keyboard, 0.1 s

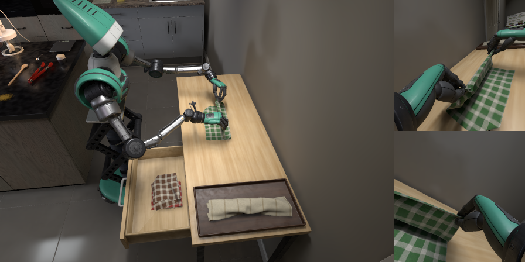R 151 903 964, 59 80 8, 81 -59 -3, 0, tips 14 43 124, 17 54 126, 4 52 126, -13 47 121, -28 49 109. L 141 908 1203, 2 84 -54, -79 35 50, 0, tips 15 -38 124, 23 -50 126, 3 -48 125, -13 -47 122, -28 -49 110. Base. Camera 1863, 0 70 71, 100 0 0

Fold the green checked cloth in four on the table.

R> a5 f4 k1 l1 L> a4 f3 s1 i1 e2 l2
